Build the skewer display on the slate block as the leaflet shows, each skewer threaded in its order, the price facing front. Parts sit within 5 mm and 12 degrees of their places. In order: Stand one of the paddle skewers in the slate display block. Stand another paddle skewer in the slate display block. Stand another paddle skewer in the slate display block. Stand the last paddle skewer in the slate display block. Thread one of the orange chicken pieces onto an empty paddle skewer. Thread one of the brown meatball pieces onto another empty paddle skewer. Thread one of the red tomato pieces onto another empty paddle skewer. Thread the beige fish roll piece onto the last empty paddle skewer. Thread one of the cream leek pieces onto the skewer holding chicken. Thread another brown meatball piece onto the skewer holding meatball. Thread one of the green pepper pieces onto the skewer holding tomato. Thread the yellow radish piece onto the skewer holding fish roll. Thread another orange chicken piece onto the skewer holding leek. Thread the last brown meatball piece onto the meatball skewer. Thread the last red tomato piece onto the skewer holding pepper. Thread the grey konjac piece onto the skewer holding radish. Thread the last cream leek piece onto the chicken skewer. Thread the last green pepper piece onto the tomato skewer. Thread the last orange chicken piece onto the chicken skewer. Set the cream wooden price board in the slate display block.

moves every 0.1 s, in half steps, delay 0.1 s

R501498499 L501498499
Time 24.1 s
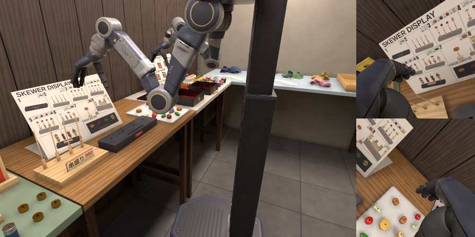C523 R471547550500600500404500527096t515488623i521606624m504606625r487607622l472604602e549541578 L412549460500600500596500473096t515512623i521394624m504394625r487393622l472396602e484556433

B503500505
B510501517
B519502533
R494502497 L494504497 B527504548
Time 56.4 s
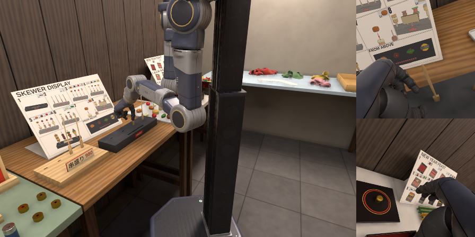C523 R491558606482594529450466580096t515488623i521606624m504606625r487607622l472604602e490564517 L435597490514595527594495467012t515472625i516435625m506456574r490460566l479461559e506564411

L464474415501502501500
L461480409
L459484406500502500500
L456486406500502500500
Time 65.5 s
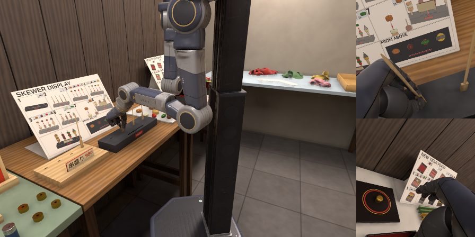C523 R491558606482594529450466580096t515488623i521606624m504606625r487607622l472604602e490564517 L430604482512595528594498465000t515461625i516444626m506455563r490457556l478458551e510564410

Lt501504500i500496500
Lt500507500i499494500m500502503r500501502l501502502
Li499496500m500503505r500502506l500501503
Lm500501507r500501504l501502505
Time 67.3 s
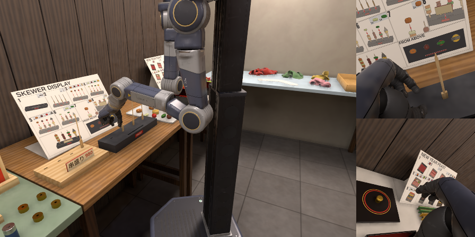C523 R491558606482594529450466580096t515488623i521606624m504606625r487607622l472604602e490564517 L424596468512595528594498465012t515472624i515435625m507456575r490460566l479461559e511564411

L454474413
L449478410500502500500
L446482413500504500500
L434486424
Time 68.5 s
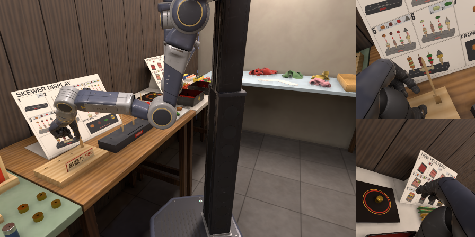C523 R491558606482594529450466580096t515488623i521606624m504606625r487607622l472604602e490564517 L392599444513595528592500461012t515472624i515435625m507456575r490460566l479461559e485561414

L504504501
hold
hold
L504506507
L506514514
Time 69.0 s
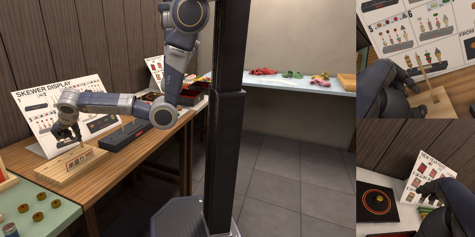C523 R491558606482594529450466580096t515488623i521606624m504606625r487607622l472604602e490564517 L392600444512595528592500461012t515472624i515435625m507456575r490460566l479461559e485561414

L508520520
L508520523501498501500t500495500i500504500
L508520520t500494500i500505500
L508516514i500505500
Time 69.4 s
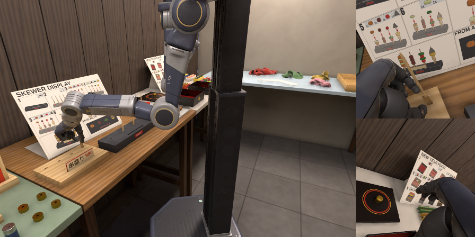C523 R491558606482594529450466580096t515488623i521606624m504606625r487607622l472604602e490564517 L393604448512595529592500461010t515471624i515436626m507456575r490460566l479461559e487562415

L506508506t500495500i501506500
Lt500496500i501505500
Lt500495500i501506500
Lt500495500i501506500
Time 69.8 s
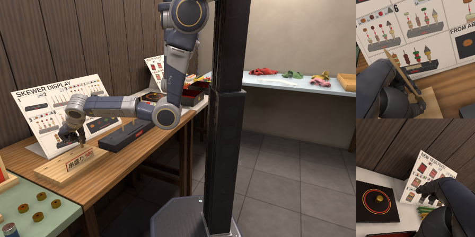C523 R491558606482594529450466580096t515488623i521606624m504606625r487607622l472604602e490564517 L394606450512595529592500461000t515464625i516443626m507456575r490460566l479461559e488562415

Lt500495500
Lt500498499i500504499
Lt501494497i501508497m500500498r500500499l500500499
Lt501490496i502511495m500500497r500500497l500500497
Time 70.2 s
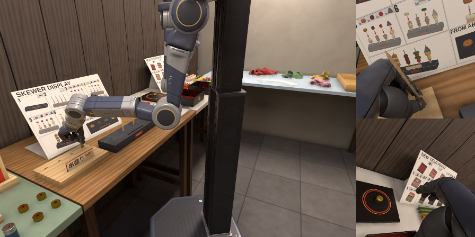C523 R491558606482594529450466580096t515488623i521606624m504606625r487607622l472604602e490564517 L394606450512595529592500462000t515462625i517446626m507456575r490460566l479461559e488562415

Lt501488495i502511495m500500497
Lt501488496m500500497r500500497l501500497
Lm500500497r500500497
Lm500500497l501499498
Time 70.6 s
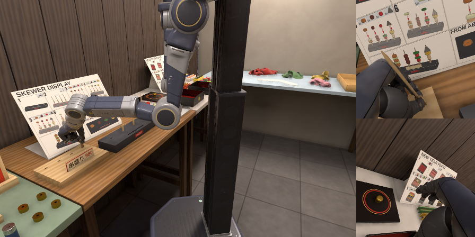C523 R491558606482594529450466580096t515488623i521606624m504606625r487607622l472604602e490564517 L394606450512595529592500462000t515461624i517447625m507456570r490460562l479460556e488562415

L503496500m500500497r500500497l500500498
L500488500
L500478500m500500497r500499497l500500498
L500464500
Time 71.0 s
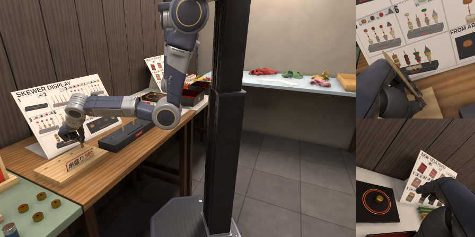C523 R491558606482594529450466580096t515488623i521606624m504606625r487607622l472604602e490564517 L394604450512595529592500462000t515461624i517447625m507456567r490460559l479460553e488562415

L504456501m500500497l500499498
L514456506
L527464513m500499498r500499499l500499499
L549474525501502501500
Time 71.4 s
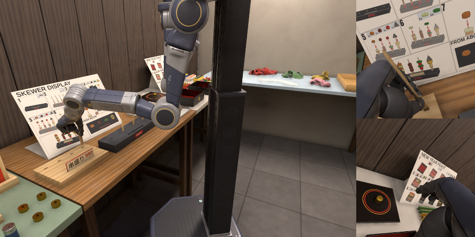C523 R491558606482594529450466580096t515488623i521606624m504606625r487607622l472604602e490564517 L395596451511595529592501462000t515461624i517447625m507456564r490459557l478459551e489562415

L572480533
L583482536501500501500r499499499l500499500
L583484539503500503500
L569492536503502503500
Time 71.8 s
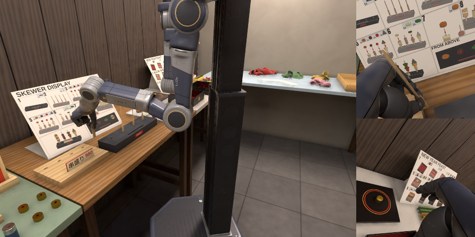C523 R491558606482594529450466580096t515488623i521606624m504606625r487607622l472604602e490564517 L411591459510595529592502461000t515461624i517447625m507455563r490458556l478458551e503564414

L552502530
L532512522
L514516514
L504512507
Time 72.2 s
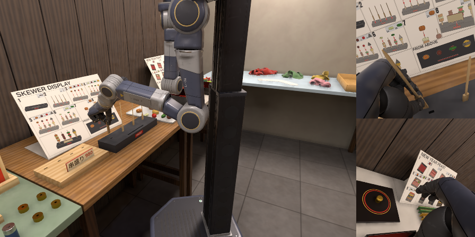C523 R491558606482594529450466580096t515488623i521606624m504606625r487607622l472604602e490564517 L420592464509595530592504461000t515461624i517447625m507455563r490458556l478458551e509564412

hold
hold
hold
L501502499500498500500
L501504499500496497500
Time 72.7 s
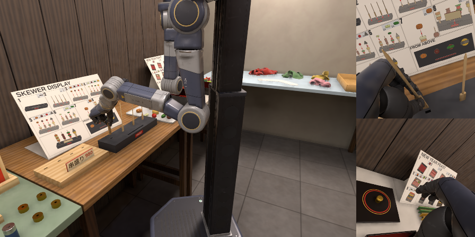C523 R491558606482594529450466580096t515488623i521606624m504606625r487607622l472604602e490564517 L420594465509595530592503461000t515461624i517447625m507455563r490458556l478458551e510564412

L501506499497496494500
L501506499497494494500
L503506497499494493500
L503504497
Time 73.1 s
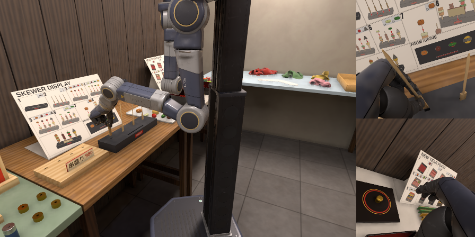C523 R491558606482594529450466580096t515488623i521606624m504606625r487607622l472604602e490564517 L421595465513595529593498465000t515461624i517447625m507455563r490458556l478458551e509564412

L500504497499498499500
L501506499
L501508499
L501510499
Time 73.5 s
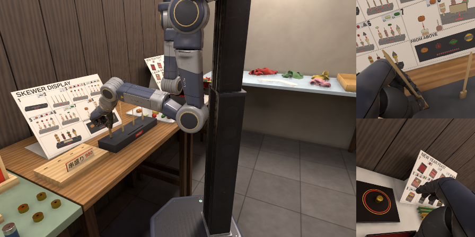C523 R491558606482594529450466580096t515488623i521606624m504606625r487607622l472604602e490564517 L421597465513595529594497465000t515461624i517447625m507455563r490458556l478458551e508564412

L501510499t503489497r500499500
L501510499
L501506499
L501502499
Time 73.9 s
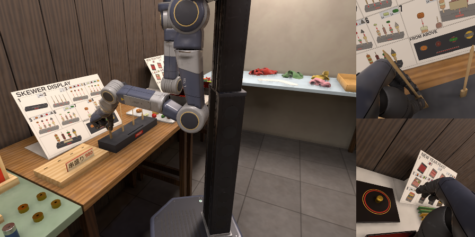C523 R491558606482594529450466580096t515488623i521606624m504606625r487607622l472604602e490564517 L420599465513595529594497465000t516460624i517447625m507455563r490457556l478458551e509564412

hold
hold
L503504500
L503510500
L501514499
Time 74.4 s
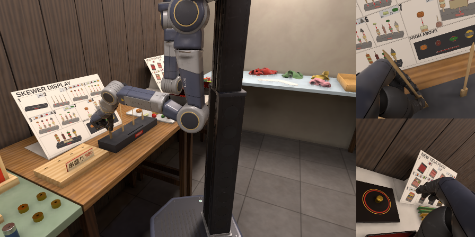C523 R491558606482594529450466580096t515488623i521606624m504606625r487607622l472604602e490564517 L420600465513595529594497465000t516460624i517447625m507455563r490457556l478458551e509564412

L501514499
L501514499
L501512499t501492497i501509497
Lt500497499i500503499
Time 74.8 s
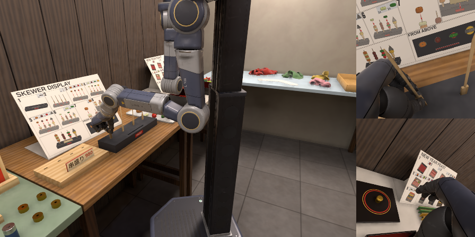C523 R491558606482594529450466580096t515488623i521606624m504606625r487607622l472604602e490564517 L420603465513595529594497465000t516461624i517446625m507455563r490457556l478458551e509564412

L501502499t500501500i500499500
Lt500502500i500498500
Lt501503500i500497500
Lt501504500i500496500
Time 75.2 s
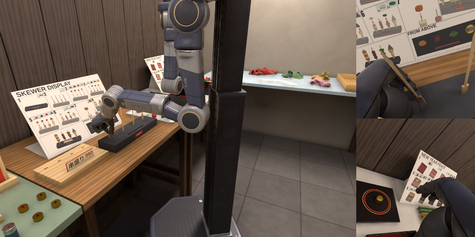C523 R491558606482594529450466580096t515488623i521606624m504606625r487607622l472604602e490564517 L420603465513595529594497465000t515463624i516444626m507455563r490457556l478458551e510564412

Lt500506500i499493500m500502503r500502503l501502503
Lm500502505r500501503l500501503
Lm500501508r500502506l500501504
Lr500500504l500501502
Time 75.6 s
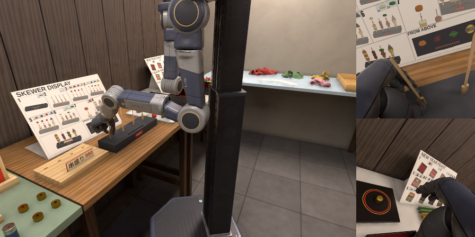C523 R491558606482594529450466580096t515488623i521606624m504606625r487607622l472604602e490564517 L420603465513595529594497465007t515469624i516438626m507457568r490459560l478459554e510564412

Lm500500504r500500504l500500502
Lm499500502r500500502l501502503
Lm499500502r500500502
Lr500500502l501501503
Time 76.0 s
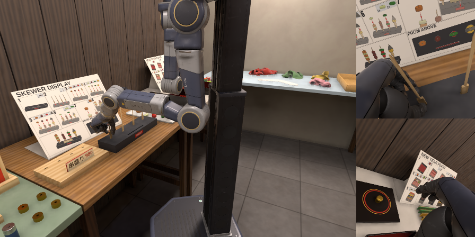C523 R491558606482594529450466580096t515488623i521606624m504606625r487607622l472604602e490564517 L420603465513595529594497465007t515469624i516437626m506457572r490459564l478461557e510564412

Lm500499502
Lr500501501
L500492492
L496484482
L492476469
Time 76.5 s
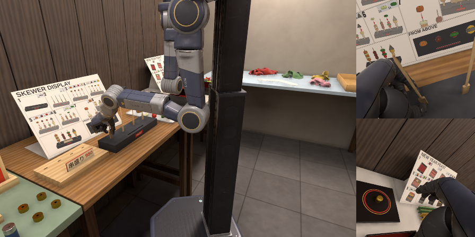C523 R491558606482594529450466580096t515488623i521606624m504606625r487607622l472604602e490564517 L420602464513595529594497465007t515469624i516437626m506456574r490460566l479461559e510564412

L489466460
L500450460
L516436468
L536426485
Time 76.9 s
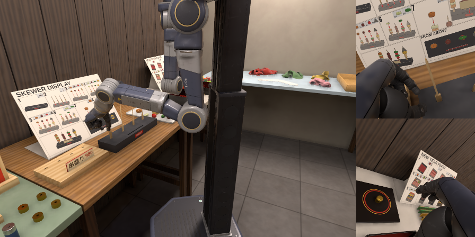C523 R491558606482594529450466580096t515488623i521606624m504606625r487607622l472604602e490564517 L420591455513595529594498465008t515469624i516437626m506456574r490460566l479461560e509564413

L551422503
L555430516
L548440523501500499500
L535458522
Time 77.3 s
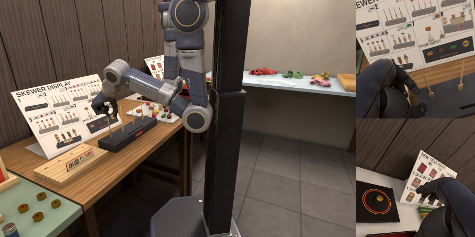C523 R491558606482594529450466580096t515488623i521606624m504606625r487607622l472604602e490564517 L429578457513595529594498466008t515469624i516437626m506456574r490460566l479461560e512564412

L521474513
L510488504
L504496501
hold
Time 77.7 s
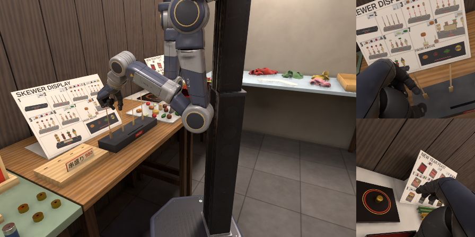C523 R491558606482594529450466580096t515488623i521606624m504606625r487607622l472604602e490564517 L433573460513595530594497466008t515469624i516437626m506456574r490460566l479461560e513564411

hold
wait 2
B497498496
B488493483
B477486465
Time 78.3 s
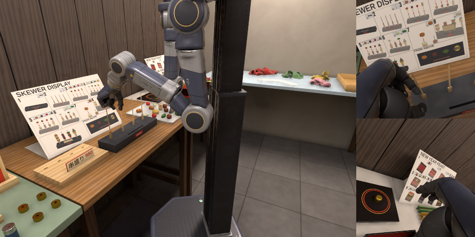C523 R495558607483594530452466581096t515488623i521606624m504606625r487607622l472604602e493564519 L434573462514594530593497464008t515469624i516437626m506456574r490460566l479461560e513564413

B466481450
B459477441
B456476438
B459477441
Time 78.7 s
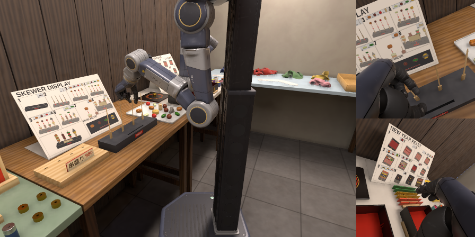C523 R536558621487594532466466588096t515488623i521606624m504606625r487607622l472604602e517564534 L451573489519595526586497448008t515469624i516437626m506456574r490460566l479461560e520564425

B466481450
B476486464
B488493482
hold
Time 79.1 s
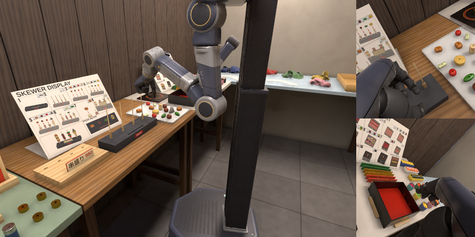C523 R564558625490594533476466591096t515488623i521606624m504606625r487607622l472604602e535564540 L465573503521595524579498439008t515469624i516437626m506456574r490460566l479461560e526564433

hold
hold
hold
hold
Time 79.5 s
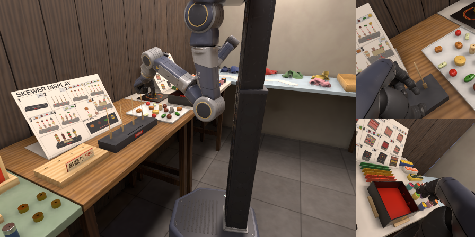C523 R562558625491594533476466591096t515488623i521606624m504606625r487607622l472604602e535564540 L463573503522594524579497439008t515469624i516437626m506456574r490460566l479461560e525564433

hold
hold
hold
L504504507t500502500i500499500
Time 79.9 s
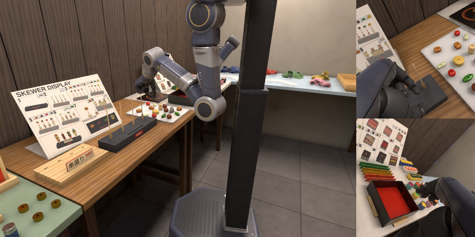C523 R562558625491594533476466591096t515488623i521606624m504606625r487607622l472604602e535564540 L464573503522595524579497439008t515469624i516437626m506456574r490460566l479461560e525564433

L514508520500502500500t500510500i500490500
L524514538t500511500i500489500
L533522557501502501500
L539528571501504501500
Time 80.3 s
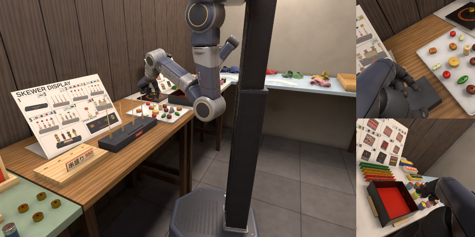C523 R562558625491594533476466591096t515488623i521606624m504606625r487607622l472604602e535564540 L468576511522595524579498438023t515479624i516427626m506456575r490460566l479461560e525564432

L543530578501506501500
L544532580
L546532581501504501500
L547532580500506503500
